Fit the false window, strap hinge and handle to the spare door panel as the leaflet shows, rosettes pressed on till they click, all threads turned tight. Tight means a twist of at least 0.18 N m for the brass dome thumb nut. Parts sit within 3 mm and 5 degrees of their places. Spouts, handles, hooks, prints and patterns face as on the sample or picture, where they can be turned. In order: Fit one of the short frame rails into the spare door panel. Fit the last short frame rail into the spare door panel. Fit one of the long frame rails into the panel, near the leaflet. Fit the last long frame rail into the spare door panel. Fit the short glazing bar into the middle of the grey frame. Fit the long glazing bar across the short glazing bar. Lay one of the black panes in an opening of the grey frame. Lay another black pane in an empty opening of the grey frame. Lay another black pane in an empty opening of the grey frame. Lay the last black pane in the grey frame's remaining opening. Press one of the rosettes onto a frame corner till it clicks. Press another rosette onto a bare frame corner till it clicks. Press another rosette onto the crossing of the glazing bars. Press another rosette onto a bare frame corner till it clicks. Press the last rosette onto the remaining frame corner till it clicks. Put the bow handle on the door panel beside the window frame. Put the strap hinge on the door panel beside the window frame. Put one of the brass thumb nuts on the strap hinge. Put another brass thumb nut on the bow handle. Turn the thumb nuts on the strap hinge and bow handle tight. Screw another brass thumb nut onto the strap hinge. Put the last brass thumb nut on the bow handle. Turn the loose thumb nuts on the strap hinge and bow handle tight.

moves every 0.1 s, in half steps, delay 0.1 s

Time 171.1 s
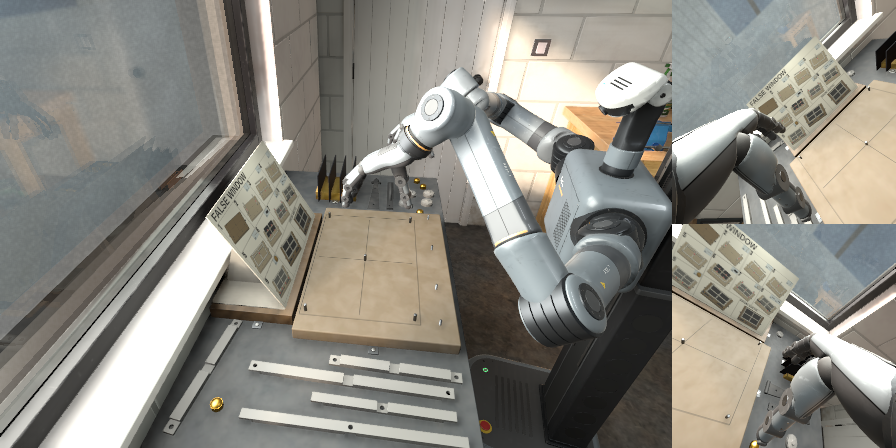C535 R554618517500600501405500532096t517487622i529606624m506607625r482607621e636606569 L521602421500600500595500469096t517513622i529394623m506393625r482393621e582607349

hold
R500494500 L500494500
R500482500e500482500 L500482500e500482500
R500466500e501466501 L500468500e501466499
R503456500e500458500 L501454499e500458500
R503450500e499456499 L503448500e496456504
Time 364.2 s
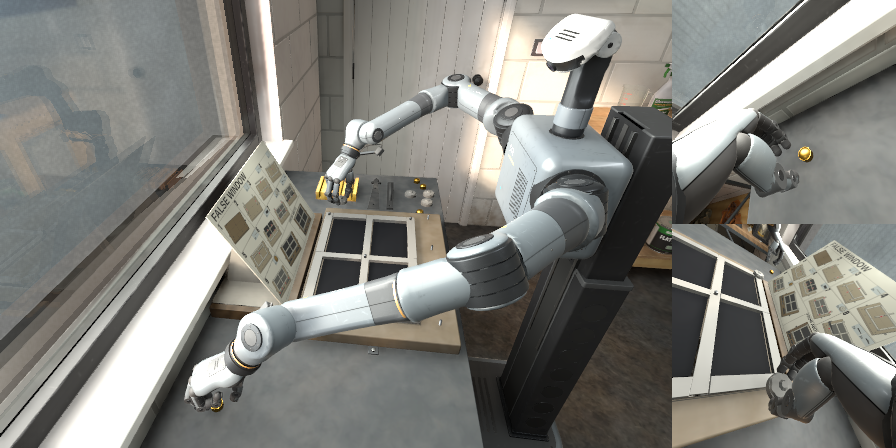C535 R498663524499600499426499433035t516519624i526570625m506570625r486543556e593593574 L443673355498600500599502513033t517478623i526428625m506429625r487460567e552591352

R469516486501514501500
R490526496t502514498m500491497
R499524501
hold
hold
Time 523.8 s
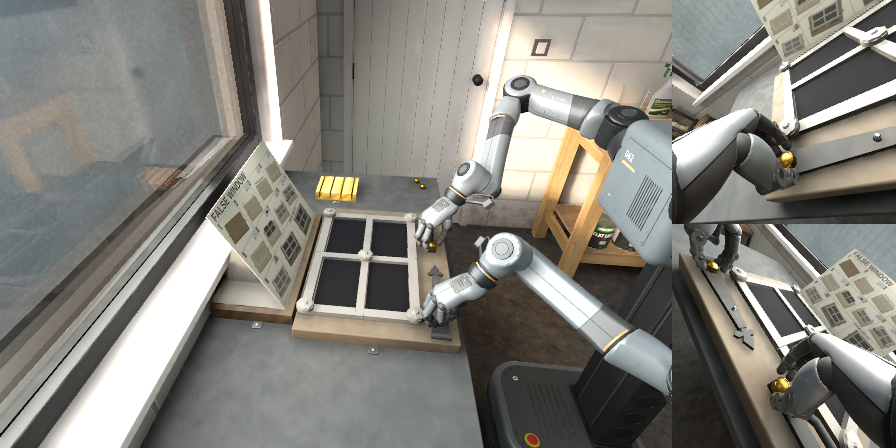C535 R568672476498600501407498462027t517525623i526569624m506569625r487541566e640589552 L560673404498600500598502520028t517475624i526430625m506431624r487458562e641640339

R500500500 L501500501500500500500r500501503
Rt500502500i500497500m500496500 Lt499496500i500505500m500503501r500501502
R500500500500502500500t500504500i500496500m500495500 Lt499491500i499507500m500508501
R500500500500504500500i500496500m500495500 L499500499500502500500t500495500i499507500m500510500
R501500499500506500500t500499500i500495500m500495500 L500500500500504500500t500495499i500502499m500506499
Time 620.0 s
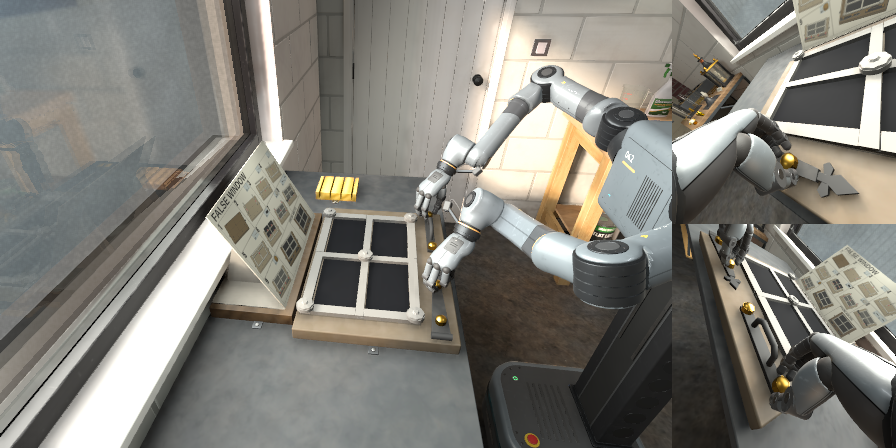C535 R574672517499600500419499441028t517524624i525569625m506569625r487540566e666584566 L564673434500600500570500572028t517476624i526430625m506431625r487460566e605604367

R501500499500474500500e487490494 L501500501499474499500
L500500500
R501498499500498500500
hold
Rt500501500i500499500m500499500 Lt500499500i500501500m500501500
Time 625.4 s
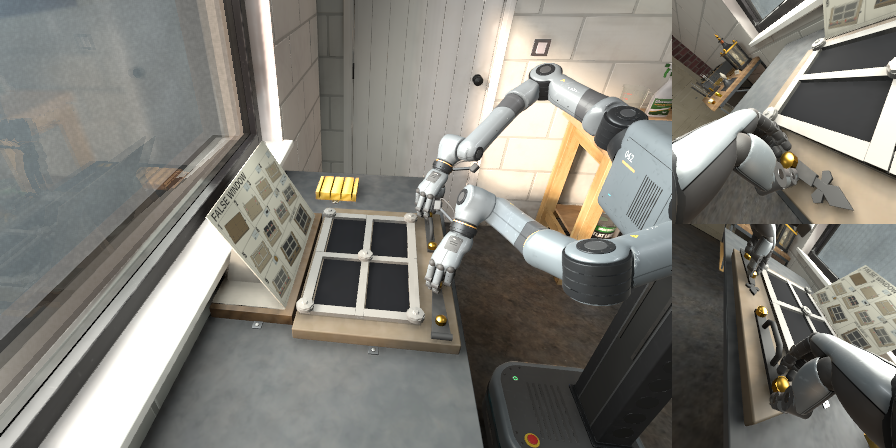C535 R574672517499600500426499432027t517525624i526569624m506569625r487540566e664583565 L564673434500600500561500580028t517475623i526431625m506431625r487460566e605606369

hold
hold
L497502500
hold
L499502499
hold
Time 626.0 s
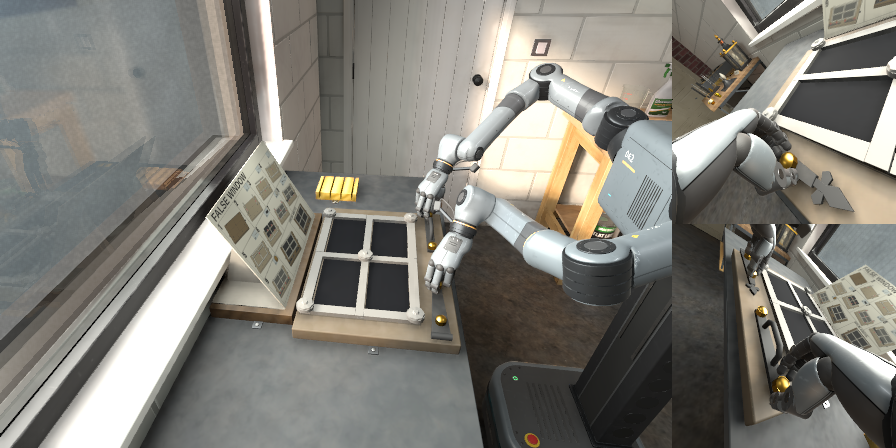C535 R574672517499600500426499432027t517525624i526569624m506569625r487540566e664583565 L564673434500600500561500579028t517475623i526431625m506431625r487460566e605606369

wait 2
R500498500500502500500t500506500i500496500m500495500 L500498500500502500500t500495500i499507499m500506499
R500498500500504500500 L500498500500504500500
R500500500500506500500i500496500m500495500 L500500500500506500500m500505500
R500500500500510500500t500500499i500496500m500499500 L500500500500510500500t500495499m500501500
R500500500500518500500t500507498i500498500m500497499 L501500499500518500500t501483494i499508497m500506497r500500498
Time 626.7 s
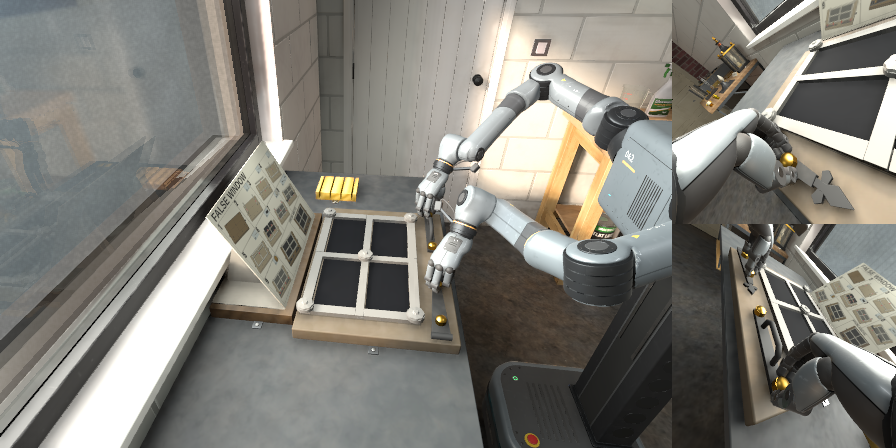C535 R574672517499600500424499435020t517529624i525565624m506565625r487540566e664582565 L564673434500600500564500577020t517473624i525436625m506436624r487460566e605606368

R500502500500528500500t502520494i499493498m500491496r500500498 L501500499500528500500t503471489i499514495m500512494r500500497e505482480
R501502499500542500500t503529490i499489496m500487494r500500497 L500500500500542500500t503469487i499516494m500513494
R501500499500552500500t503522493i499491497m500489496e519534512 L499498499500552500500i499517494r500500497
R499500499500556500500t503523492i499490497m500488495r500500497 L499498499500556500500t504470488m500513495r500500497
R499500499500566500500t504524490i499489496m500486494r500500497 L499498499500564500500t504472489m500511495
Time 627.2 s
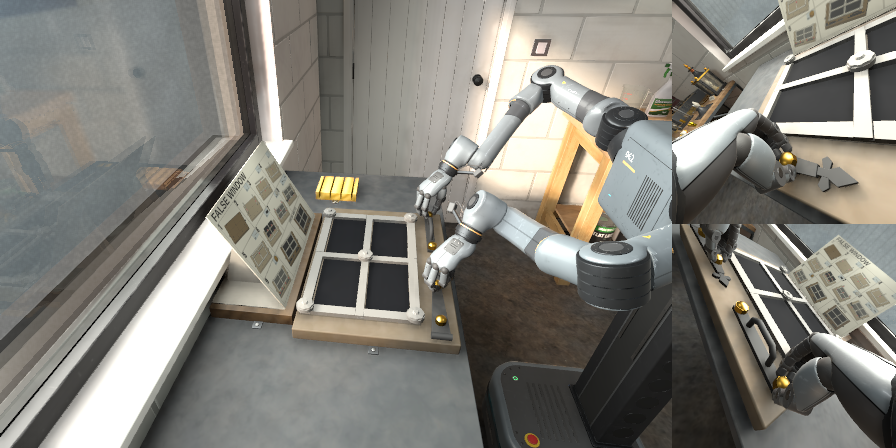C535 R575672517499600501406499467016t516532623i525564624m506565625r487540564e668588567 L564673434500600499587500549016t517470623i525436624m506438623r487460563e608601360

R500500500500584500500 L499498499500584500500r500500497
R499500501500600500500t504523492i499490497m500487495r500500497 L500500500500600500500t503474490i499515495m500510495e540470431
R497500500500606500500t503522492 L500500500500604500500t503476491i499514496m500509496r500499497
R499500501500604500500 L500500500501604499500t503477492i499513496m500508497
R499500501501598499500t503522492m500488495r500501498e426526463 L500500500501600499500t502478493r500499498e525458472
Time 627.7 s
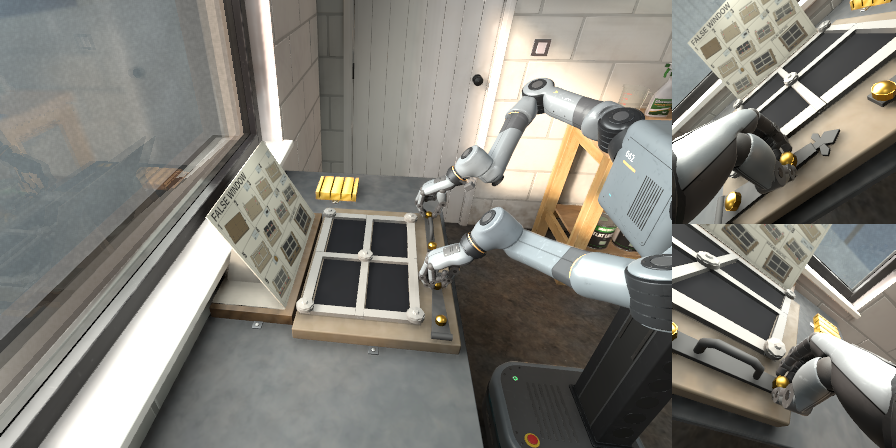C535 R574672517499600501413499550016t517532623i525564624m506565624r487540559e657598564 L564673434500600499594499466016t517470623i525436625m506438623r487459559e618594344

R499500504501588499500t502521493i499491497 L501500501501590499500t502479493i499513496m500507497r500499498
R502500504501568499500t502520493m500489495r500501498 L501500501500568500500t502480493i499512496r500499499
R502500504501546499500t502520493r500501499 L501498501501544501500t502481494r500499499
R503498503501522499500t502517495i500493498m500491497r500501499 L501498501500522500500m500507497
R504498504t502519493m500490496r500501499 Lt501487496i499509497m500504498
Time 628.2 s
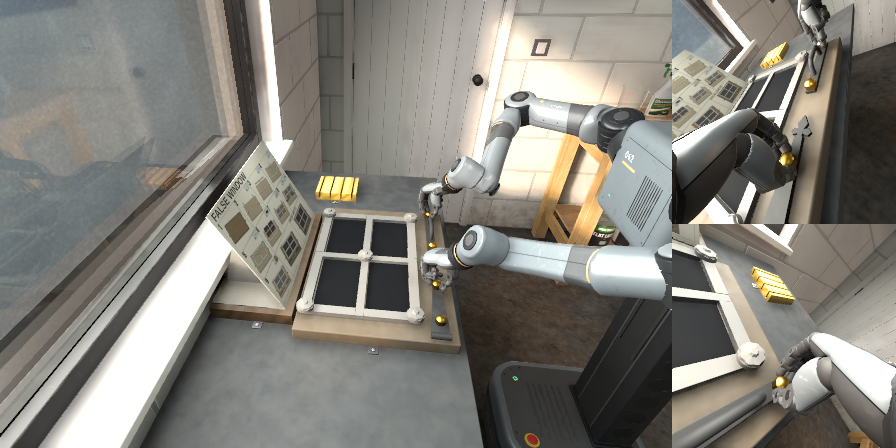C535 R574672517500600501461499592016t517531623i525563624m506564624r487542557e645602556 L564673434500600500555500416016t517470623i525436625m506438624r486458556e618584345

Rt502521493i499491497m500489496
R504500504500500500500 Lt502486496
Lt502483495i499510497m500506498
R503498503 Lt502481494i499511496m500507497
Lt502480494i499512497
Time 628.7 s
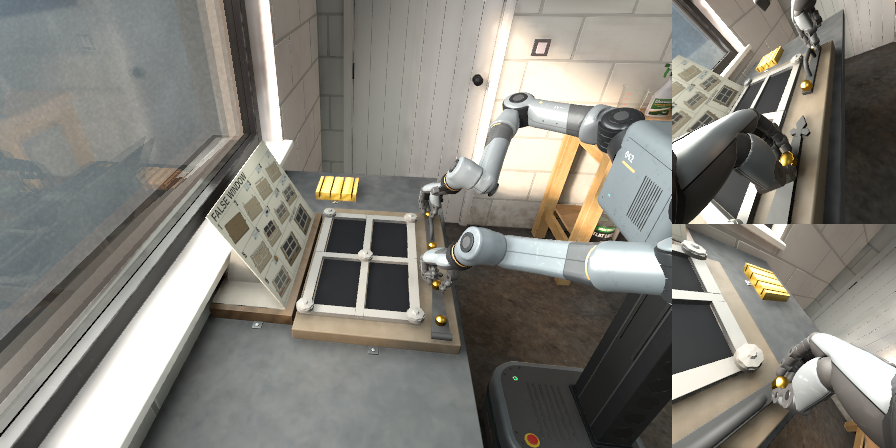C535 R574672517500600501462499592016t517531623i525563624m506564624r486543556e645602556 L564673434500600500554500416017t517471623i525436624m506438623r486457556e618584345

hold
L503496503
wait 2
R503500503500496500500t501511497i500496499m500494498 L503496503500498500500t501490497i500506498m500503499
R503500503500492500500t500499500i500499500m500499500 L503498503500494500500t500499500i500499500m500500501
R504500504500480500500i500501500m500501500 L503498503500480500500t500501500m500499500
R503500503500460500500t500499500i500502500m500502500e526482518 L504498501500464500500t500501500i500498500m500498500e504512493
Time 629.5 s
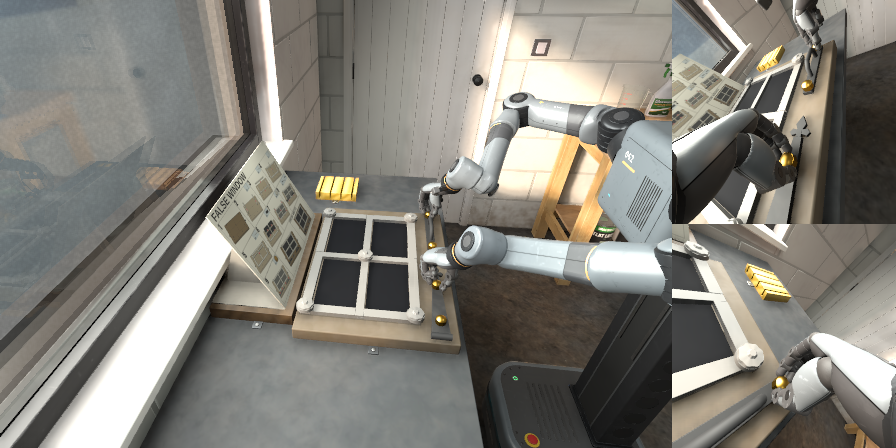C535 R574672517500600502458498591019t518529624i525564624m506564625r486543556e646602557 L564673434500600500557500418019t516472624i525436625m506437624r486457556e619586344

R503500503500432500500t499499500i500502500m500503500 L504500501500442500500t501501500i500498500m500498499e502538491
R504500501500406500500t499498500i500503500m500503500 L501500501500422500500t501502500i500497500m500498499
R504500501499394501500t499498500m500503500 L500500500501414501500i500497500m500498499
R503500500497390500500 L500498500500412503500e475530534
R503500500497392500500t500498500r500499503 L499500499499412501500
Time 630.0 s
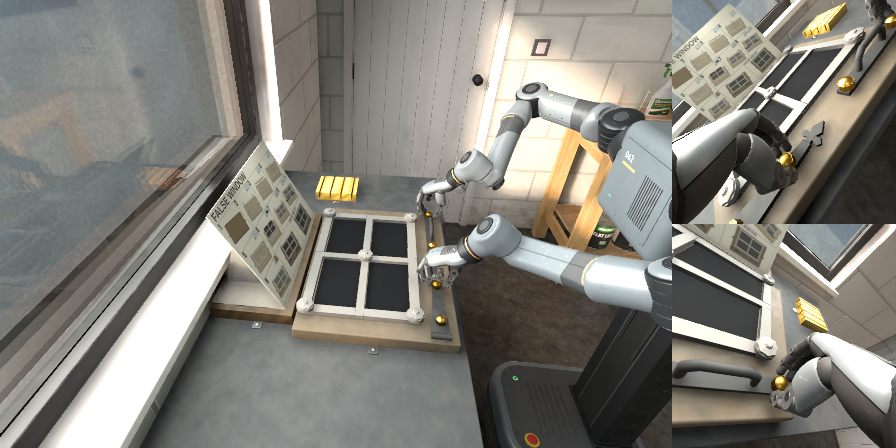C535 R574672517500600501407499537025t517526624i525568624m506568625r486543556e663594566 L564673434500600500595500469025t517474624i525432625m506433623r486457556e616596346

R501498499499396501500r500499505 L499502499500418500500i500498500r500501502
R503498500499414501500i500501500r500500506e520462502 L499504499500442500500i500499500m500499501r500501505e475514542
R500496500499432504500r500499506 L500500500499466499500t500501500r500502506
R500496500499444504500r500499505 L501500499499480499500r500501505
R500498503499448501500 L501500499500484500500r500501505
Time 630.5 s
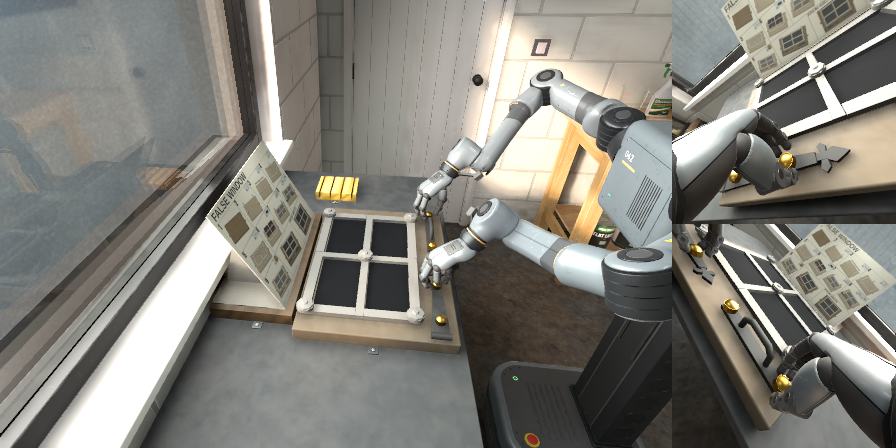C535 R574672517499600501409499459028t517525624i526569624m506569625r487541564e667586567 L564673435500600500597500524027t517475624i526431625m506432624r487459561e610599355

R499498501500454500500r500499502 L500500497499490501500m500499500
R499498499500464500500 Lr500500503
R501500499500480500500r500500501
L501500501
hold
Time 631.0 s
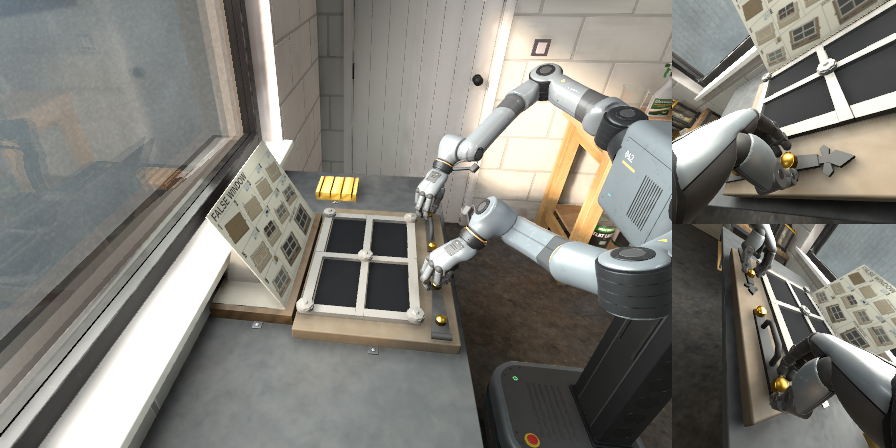C535 R574672517498600500426499432028t517525624i526569624m506569625r487540566e664583565 L564673434500600500595500530028t517475624i526431625m506431624r487460566e610600356

R501500499
hold
hold
hold
L499500499
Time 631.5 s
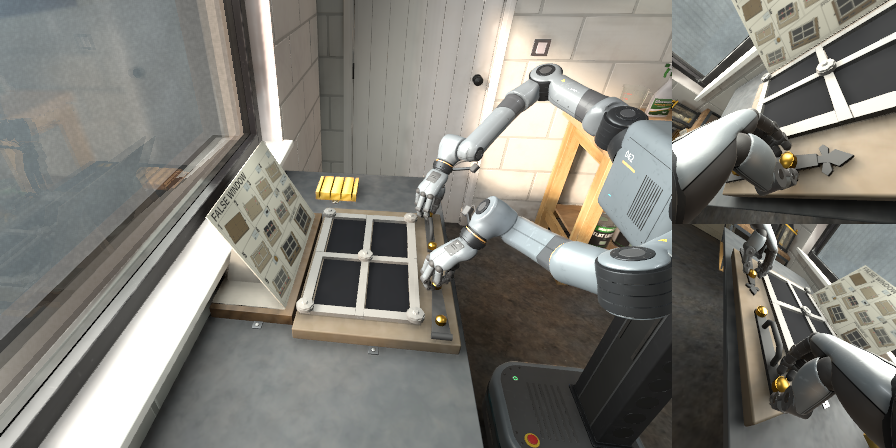C535 R574672517498600500426499432028t517525624i526569624m506569625r487540567e664583565 L564673434500600500596500530028t517475624i526431625m506431624r487459566e609600356

R503500500 L499502499
Re497492497
hold
hold
Rt500501500m500499500 Lt500499500i500501500
R500498500500502500500t500505500i500496500m500495500 L500498500500502500500t500495500i499506500m500504500
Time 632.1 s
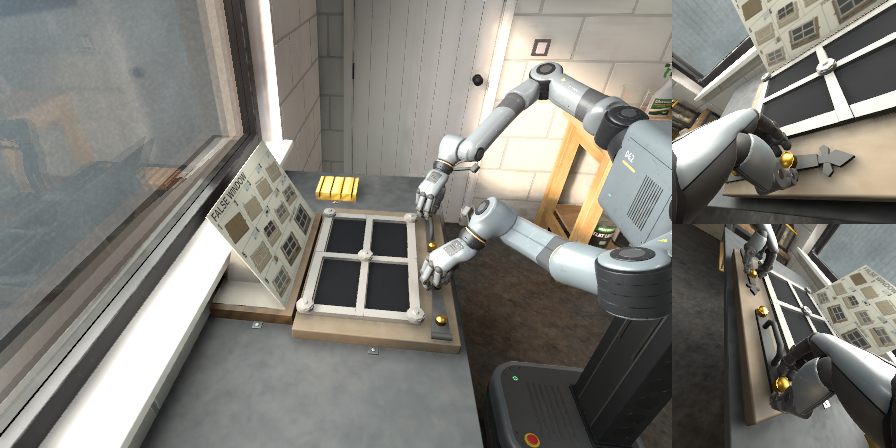C535 R575672517499600500426499432028t517525624i526569624m506569625r487540567e664582565 L564673434500600500596500530028t517475624i526431625m506431624r487459566e609600356

R500498500500504500500 L500498500500504500500
R500500500500506500500t500505500i500496500m500495500 L500500500500506500500t500496500i499506500m500504500
R500500500500510500500t499500500i500496501m500499500 L501500499500510500500t500501500i500501499m500504500
R500500500500518500500t500506499i500498500m500497499 L501500499500518500500t500495499i500504499m500501500
R500502500500528500500t502519494i499493498m500491496r500500498 L501500499500528500500t501484495i499509497m500506497r500500498
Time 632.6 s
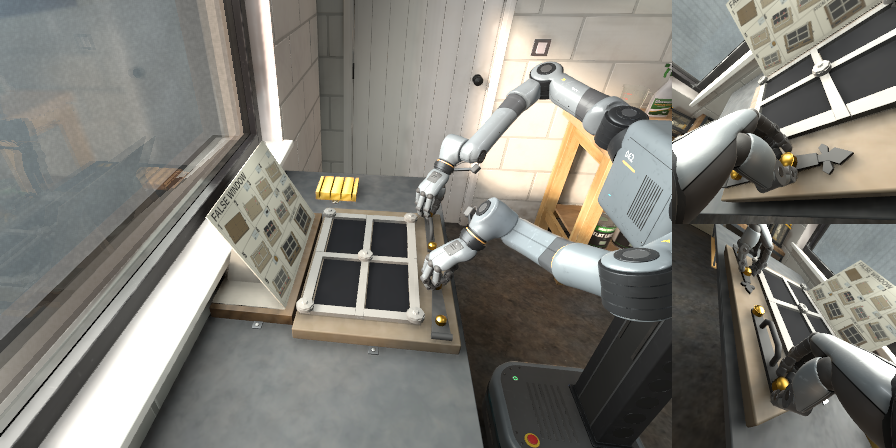C535 R574672517499600500420499440020t516528624i525565625m506565625r487540567e665582565 L564673434500600500598500521020t517472624i525435625m506436624r487459566e611599354

R501502499500542500500t503528489i499489495m500487494r500500497e518524510 L501500499500538500500t502476492i499514496m500509496r500500497
R501500499500552500500t503522493i499492497m500490496e521538513 L500500500500544500500t502477492m500510496
R500500500500556500500t503523492i499489496m500488495r500500497 L499498499500546500500t502475491i499515495m500510496r500500497
R500500500500564500500t504526490i499487496m500485494r500500497 L499498499500552500500t503474490i499515495m500511496r500500497
R500500500500584500500 L499500499500568500500t502480493i499512496m500508497e524476470
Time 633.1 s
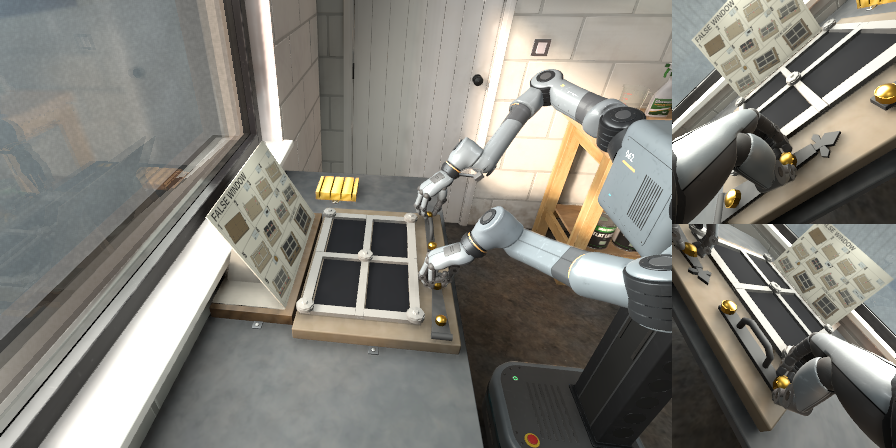C535 R575672517499600501401499485017t516531623i525564624m506565625r487540562e668590568 L564673434500600500598500478016t517469623i525437625m506437624r487459562e616596346

R499500501500600500500t504525491m500486495r500500497 L501500499500580500500t502478492r500500497
R499500501500606500500t504524491e441530479 L501500499499586499500i499513495m500509496
R499500501500606500500t503523492i499487496m500487495r500500497 L500500500499580499500t501478492i499514495r500499497
R500500503501606499500t503522492i499488496m500488495r500501497 L501500501501562499500t500479492m500508496
R502498504501594499500t502521493i499489497m500489496 L501498501501538499500
